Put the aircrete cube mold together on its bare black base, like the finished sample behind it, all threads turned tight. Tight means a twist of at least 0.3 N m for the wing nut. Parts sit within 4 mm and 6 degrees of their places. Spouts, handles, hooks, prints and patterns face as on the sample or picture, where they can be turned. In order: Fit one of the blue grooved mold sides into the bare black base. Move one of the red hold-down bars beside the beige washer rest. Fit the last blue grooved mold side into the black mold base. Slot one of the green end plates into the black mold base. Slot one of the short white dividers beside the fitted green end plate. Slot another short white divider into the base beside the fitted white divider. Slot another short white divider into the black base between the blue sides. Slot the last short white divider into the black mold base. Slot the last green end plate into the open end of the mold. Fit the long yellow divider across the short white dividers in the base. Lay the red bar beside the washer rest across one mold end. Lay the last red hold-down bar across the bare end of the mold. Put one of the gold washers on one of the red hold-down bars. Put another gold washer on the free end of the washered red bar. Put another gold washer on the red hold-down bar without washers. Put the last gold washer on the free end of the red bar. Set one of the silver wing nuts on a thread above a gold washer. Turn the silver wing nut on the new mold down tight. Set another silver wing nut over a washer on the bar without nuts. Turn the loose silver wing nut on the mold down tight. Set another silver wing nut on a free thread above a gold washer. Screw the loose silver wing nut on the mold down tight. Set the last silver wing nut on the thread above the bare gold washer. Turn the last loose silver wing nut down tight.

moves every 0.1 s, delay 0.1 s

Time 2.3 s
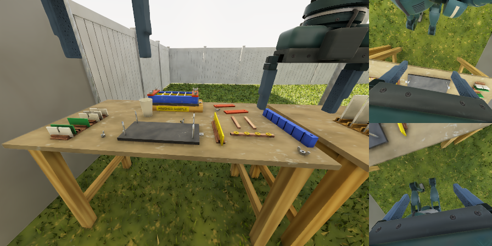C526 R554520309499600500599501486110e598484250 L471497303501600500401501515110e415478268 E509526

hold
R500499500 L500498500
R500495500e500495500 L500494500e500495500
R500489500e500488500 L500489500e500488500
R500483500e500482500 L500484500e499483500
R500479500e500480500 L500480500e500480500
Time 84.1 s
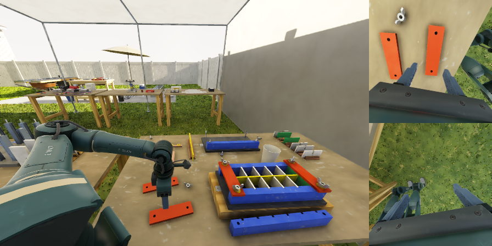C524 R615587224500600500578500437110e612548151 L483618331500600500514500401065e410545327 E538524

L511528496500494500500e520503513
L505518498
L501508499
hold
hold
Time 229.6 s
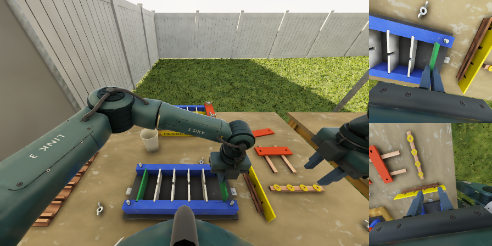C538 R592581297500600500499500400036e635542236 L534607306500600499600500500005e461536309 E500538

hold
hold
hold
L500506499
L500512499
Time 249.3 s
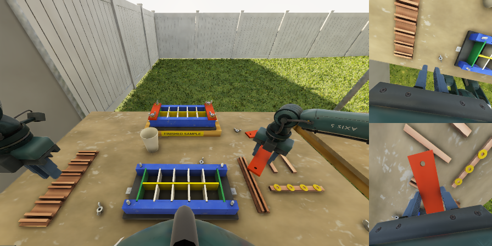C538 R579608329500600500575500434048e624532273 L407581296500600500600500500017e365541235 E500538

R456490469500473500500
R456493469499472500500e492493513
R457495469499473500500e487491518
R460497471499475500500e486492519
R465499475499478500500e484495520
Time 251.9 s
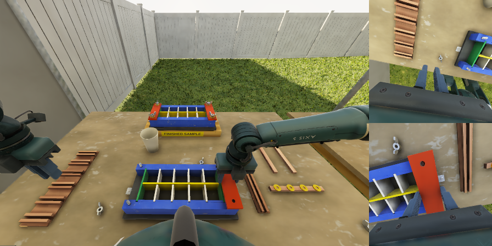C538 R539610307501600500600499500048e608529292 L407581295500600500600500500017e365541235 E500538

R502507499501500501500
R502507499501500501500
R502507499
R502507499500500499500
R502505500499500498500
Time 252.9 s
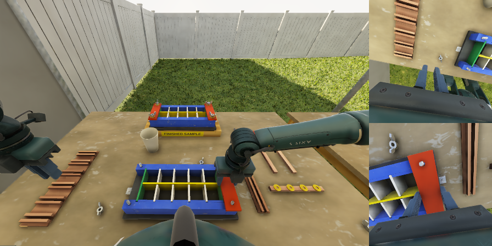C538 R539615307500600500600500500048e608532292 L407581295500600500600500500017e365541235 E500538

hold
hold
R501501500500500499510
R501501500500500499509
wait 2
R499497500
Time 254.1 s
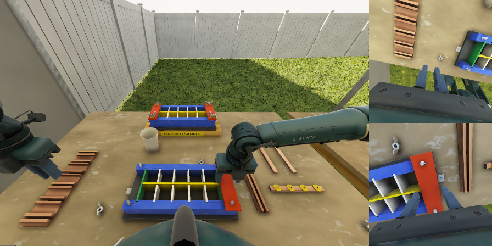C538 R539608307501600500600499500057e608529291 L407581295500600500600500500017e365541235 E500538

R500458500
R500462500
R500471500
R500481500
R500490500
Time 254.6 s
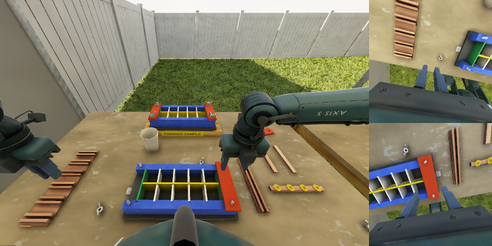C538 R539588307501600500600499500057e610520287 L407581296500600500600500500017e365541235 E500538

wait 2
R500500500
hold
B499499502
B497495509
B494490518
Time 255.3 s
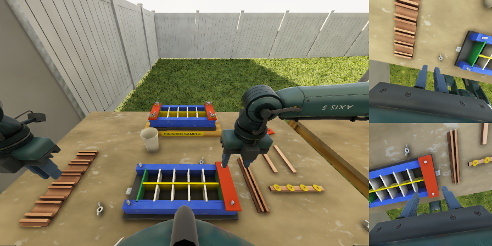C538 R539585307501600499600499500057e610519287 L407581295500600500600500500017e365541235 E500538

B491485528
B488480537
B486476545
B484472552
B482468558
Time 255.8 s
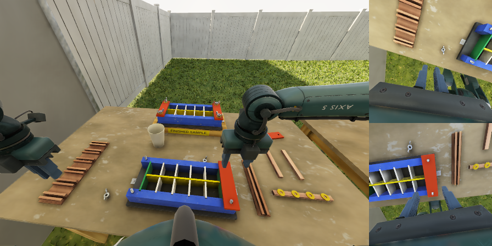C538 R539585307501600499600499500057e610519287 L407582295500600500600500500017e365541235 E500538

B481465563
B480464566
B479462569
B479461571
B479461571
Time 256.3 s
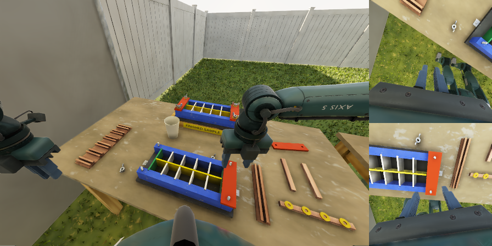C538 R539585307501600499600499500057e610519287 L407582295500600500600500500017e365541235 E500538

B480462569
B481464566
B482466562
B483470555
B485474549
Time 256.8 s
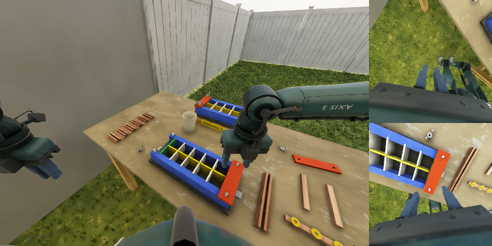C538 R539585307501600499600499500057e610519287 L407581296500600500600500500017e365541235 E500538

B487478542
B489482534
B492487524
B495492515
hold
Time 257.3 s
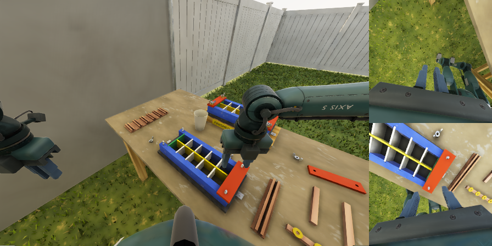C538 R539585307501600500600499500057e610519287 L407581296500600500600500500017e365541235 E500538

hold
R501500500500500500509 B500500500
R506502501500503500500
R514504501500507500500
R526508502500513500500
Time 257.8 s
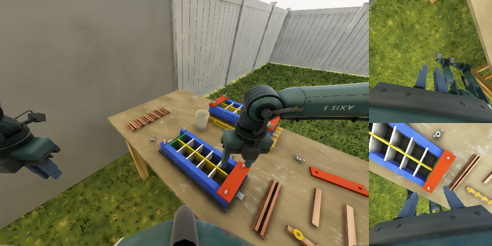C538 R540586307501600500600499498066e611519286 L407581295500600500600500500017e365541235 E500538

R538512504500518500500
R547514505500523501500
R550515506501525501500
R552516506501525500500
R552516506500525499500e519515463
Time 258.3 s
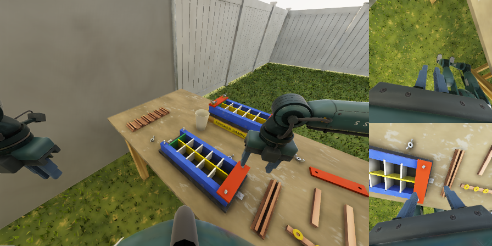C538 R561592310499600500593500464066e625528270 L407581296500600500600500500017e365541235 E500538

R552516505500525500500e514514465
R552515506500525500500e512514467
R552515506500525500500
R552516506500526500500
R552516507500526499500
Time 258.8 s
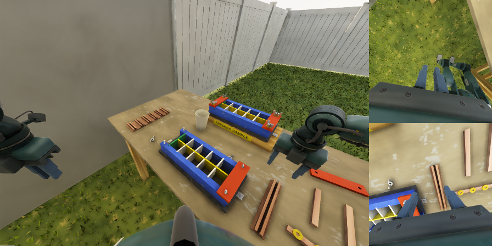C538 R590601312499600499567500425066e633536252 L407582296500600500600500500017e365541235 E500538

R552515507500525499500
R552515507501525500500
R552516506501525500500
R553516506500525499500
R553516506500525499500
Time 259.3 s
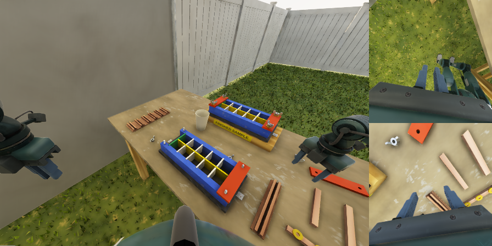C538 R618609315499600500524500403066e634540243 L407582295500600500600500500017e365541235 E500538

R553516507500525500500
R553515506500525500500
R553515506500525500500
R552516506500525499500
R548516506500523499500
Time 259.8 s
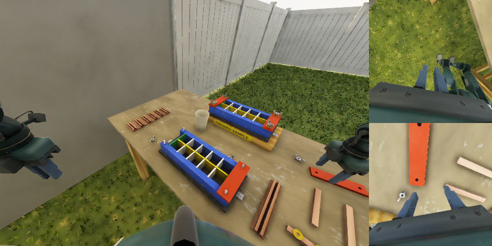C538 R647618318499600499478499403066e634541248 L407582295500600500600500500017e365541235 E500538

R542516506500520500500
R527515504501513500500
R512513502501506499500
R503508500
hold
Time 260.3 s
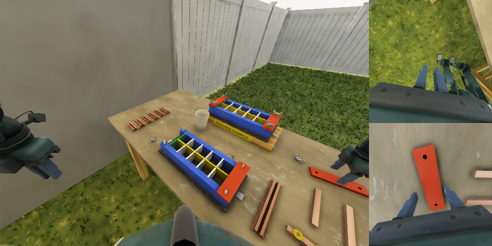C538 R665626320500600500450500414066e631543259 L407582295500600500600500500017e365541235 E500538

hold
hold
R502502498
R503504495
R504508493
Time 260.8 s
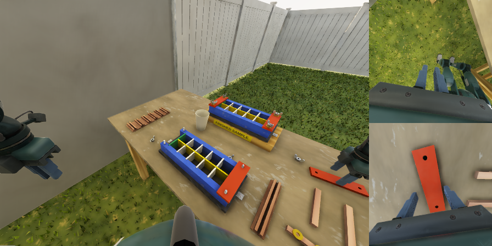C538 R666627319500600500450500414066e631544259 L407582295500600500600500500017e365541235 E500538

R504510494
R503510496
R500508499
R499505500
hold
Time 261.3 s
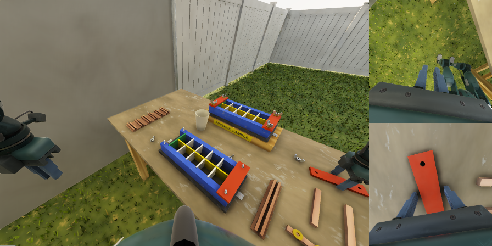C538 R667632317500600500450500414066e631545259 L407582295500600500600500500017e365541235 E500538

hold
R500500500500500500460
R500500500500500500460
R500500500500500500460
R500500500500500500460
R500500500500500500460
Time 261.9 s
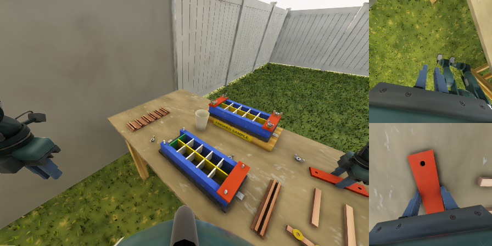C538 R667632317500600500450500414048e631545259 L407582295500600500600500500017e365541235 E500538

R500500500500500500490
R500500500500500500490
R500500500500500500490
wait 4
R500493500
R500485500
R500475500e503489493 Le500501500
R500465500
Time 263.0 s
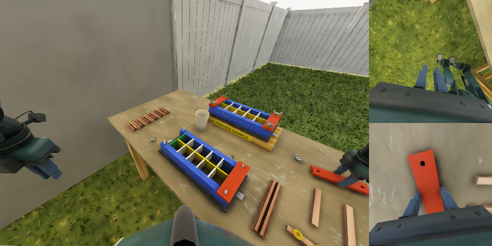C538 R667628317500600500450500414048e631544258 L407582295500600500600500500017e365541235 E500538

R500455500
R500448500
R501446500
R501445500
R500449500
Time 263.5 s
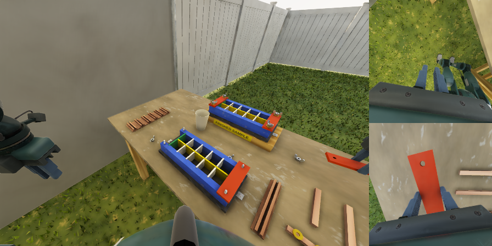C538 R667602317500600500449500414048e633538251 L407581295500600500600500500017e365541235 E500538

R500455500
R500467500
R500480500
R500491500
R500497501
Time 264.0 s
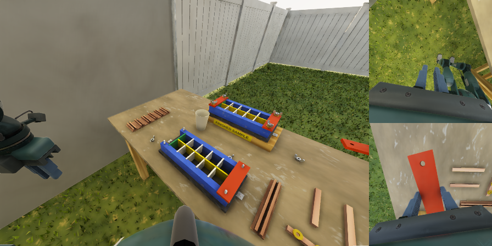C538 R667584317500600500449500414048e633535250 L407581295500600500600500500017e365541235 E500538

hold
hold
hold
B501502497
B502507492
B504512487
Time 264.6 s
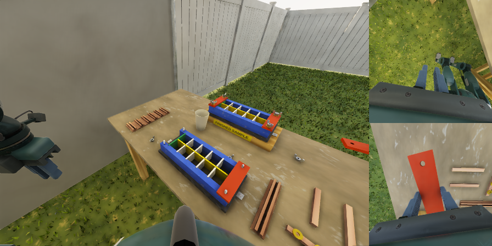C538 R667584317499600500449500414048e633535251 L407581296500600500600500500017e365541234 E500538

B506516481
B508520476
B510524471
B511527468
B512531464
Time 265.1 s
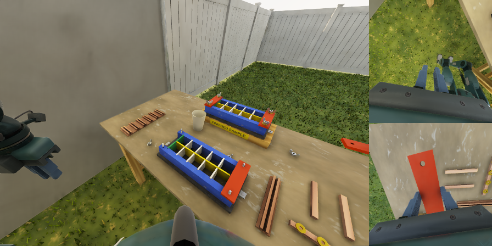C538 R667584317499600500449500414048e634535252 L407581296500600500600500500017e366541233 E500538

B513533460
B514535458
B515536457
B516537456
B516537455
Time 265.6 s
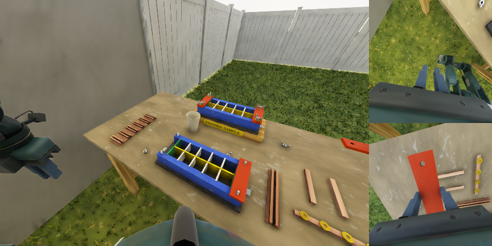C538 R667584317500600500449500414048e634535252 L407581296500600500600500500017e367541232 E500538

B515537456
B514536456
B514534459
B513532462
B512530465
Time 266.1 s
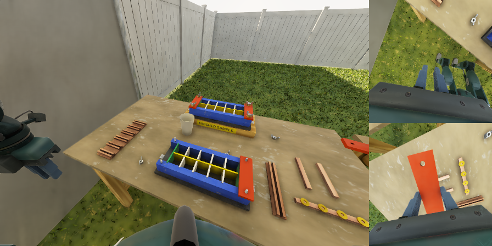C538 R667584317500600500449500414048e634535252 L407581296500600500600500500017e367541232 E500538

B510526468
B509523472
B507519477
B506514483
B504510488
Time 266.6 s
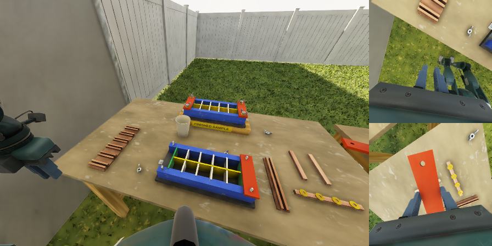C538 R667584317500600500449500414048e634535251 L407582295500600500600500500017e366541234 E500538

B502505494
hold
hold
hold
hold
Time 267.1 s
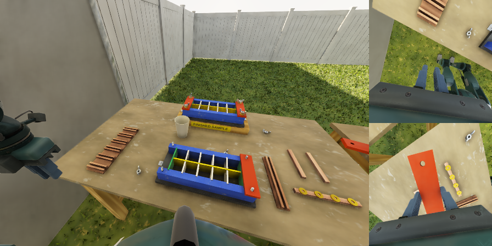C538 R667584317500600500449500414048e633535251 L407581295500600500600500500017e365541235 E500538

hold
R494500500500501500500
R485501501500503500500
R472503503500506500500
R461504504500508500500
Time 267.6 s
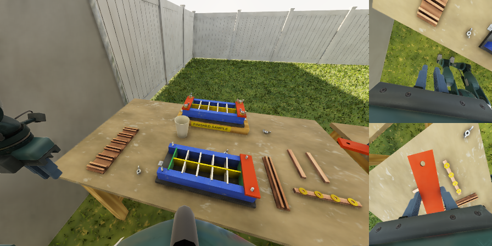C538 R662585318500600500447500415048e633536249 L407581295500600500600500500017e365541235 E500538

R452505504500510500500
R447505504500511501500
R445505505500511501500
R445506505500511501500
R445506505500512501500
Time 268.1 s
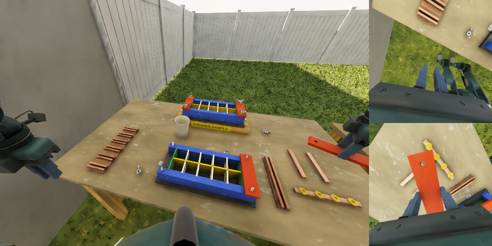C538 R636588321500600500432501427048e634538245 L407581295500600500600500500017e365541235 E500538

R446506505499512501500
R446505505500511501500
R445506505500511500500e495491518
R446506505500512500500
R447505505500512501500
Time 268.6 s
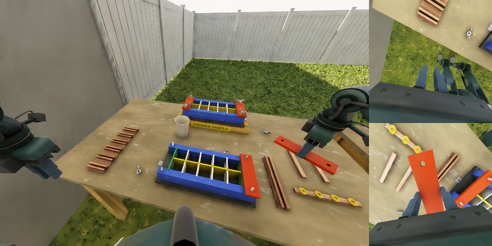C538 R607591324501600500418501443048e633536252 L407581295500600500600500500017e365541235 E500538

R446506505499511501500
R446505505500511500500
R447505505500512500500
R446506505500512501500e481492536
R447506506500511501500e478489536
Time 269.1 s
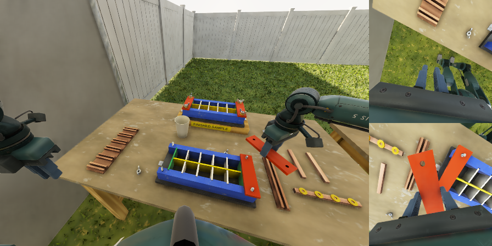C538 R578594327500600500408500462048e627532268 L407581295500600500600500500017e365541235 E500538

R446506505500511500500
R447505505500512500500
R447505506500512500500
R447505506500512500500
R447505506500511500500
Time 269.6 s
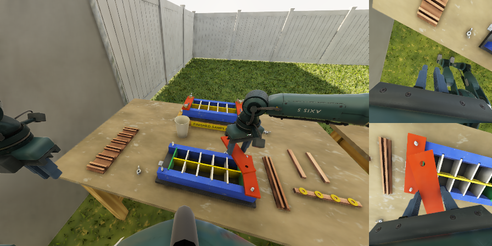C538 R548598330501600500402500482048e612528288 L407581295500600500600500500017e365541235 E500538

R446505506501511501500
R447506506501511501500e457498527
R447506506500512500500
R447505506500512500500
R446505506501511500500
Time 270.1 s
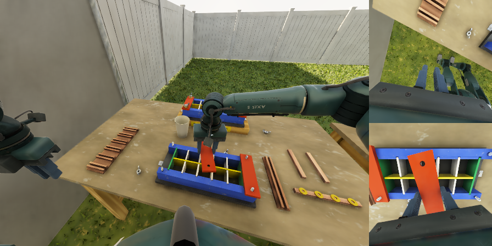C538 R519601333500600499400501504048e589528304 L407581295500600500600500500017e365541235 E500538

R447505506501511500500
R450505506501510501500
R456505505501509501500
R470506504501506500500
R484506502500503500500
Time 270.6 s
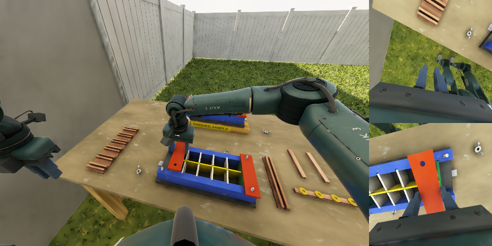C538 R493604335500600500402500522048e564531311 L407581295500600500600500500017e365541235 E500538

R495504501
hold
hold
hold
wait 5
R496500501
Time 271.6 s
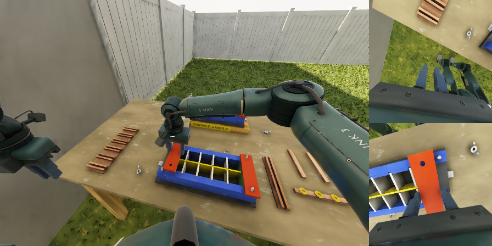C538 R490606336500600500403500524048e559533311 L407581295500600500600500500017e365541235 E500538

R490501502
R485503502
R483504503500501500500
R484504503
R487503502
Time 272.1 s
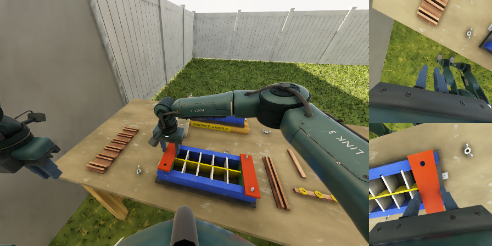C538 R484607337500600500403500524048e554534311 L407581295500600500600500500017e365541235 E500538

R493504501
R498504500
R500504500
R500503500
hold
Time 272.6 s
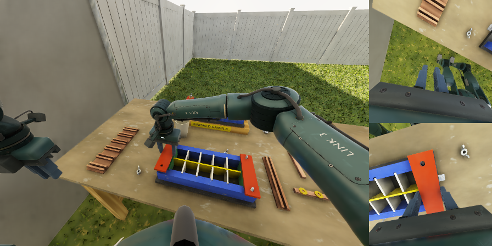C538 R481609337500600500403500524048e550536311 L407581296500600500600500500017e365541235 E500538

hold
hold
R501502500501500501500
R501505499502500501500
R501507498
R501508498501500500500
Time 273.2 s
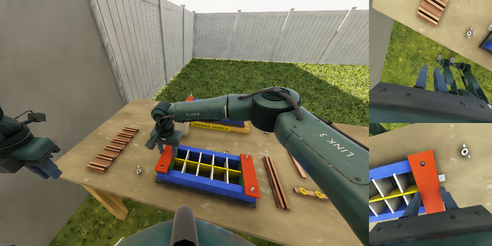C538 R482611337499600502403499524048e551537311 L407581295500600500600500500017e365541235 E500538

R501507500
R501506500
R501504500499500500500
R500502501498500499500
R500501502
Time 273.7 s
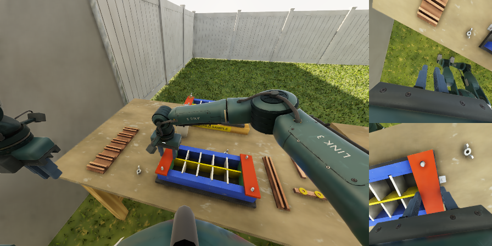C538 R482614337499600502403498524048e551539311 L407581295500600500600500500017e365541235 E500538

R500501501499500499500
hold
hold
R500500501500500500510
R500500501500500500509
